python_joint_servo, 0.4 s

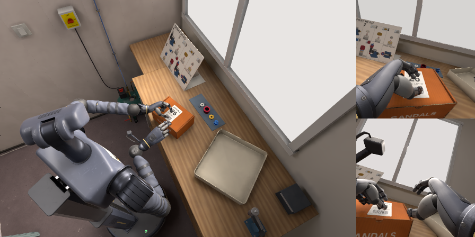R joints 4 13 -62 117 -82 -79 91, 447 -40 188, 86 -4 -50, 46 -36 81, 50, tips 15 15 125, 24 80 126, 6 79 125, -10 40 66, -22 39 59. L joints 36 40 -66 105 0 -25 108, 553 24 130, 21 -77 -60, -97 -8 -24, 27, tips 15 -25 124, 23 -67 125, 6 -67 125, -10 -40 66, -21 -39 59. Torso joints 802. Base. Camera 61 -441 1223, 39 31 -86, 60 -80 -2
right.servo_j([0.062, 0.230, -1.089, 2.036, -1.440, -1.377, 1.595])
right.gripper.move(0.050)
right.move_thumb(0.015, 0.015, 0.125)
right.move_index(0.024, 0.080, 0.126)
right.move_middle(0.006, 0.079, 0.125)
right.move_ring(-0.010, 0.040, 0.066)
right.move_little(-0.022, 0.039, 0.059)
left.servo_j([0.630, 0.705, -1.143, 1.831, -0.003, -0.443, 1.877])
left.gripper.move(0.027)
left.move_thumb(0.015, -0.025, 0.124)
left.move_index(0.023, -0.067, 0.125)
left.move_middle(0.006, -0.067, 0.125)
left.move_ring(-0.010, -0.040, 0.066)
left.move_little(-0.021, -0.039, 0.059)
torso.move(0.802)
base.move(0.000, 0.000, 0.000)

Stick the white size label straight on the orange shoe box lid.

right.servo_j([0.053, 0.244, -1.086, 2.062, -1.439, -1.379, 1.586])
right.move_thumb(0.015, 0.014, 0.125)
right.move_little(-0.021, 0.039, 0.059)
left.servo_j([0.575, 0.673, -1.119, 1.769, -0.052, -0.390, 1.875])
left.move_thumb(0.015, -0.025, 0.125)
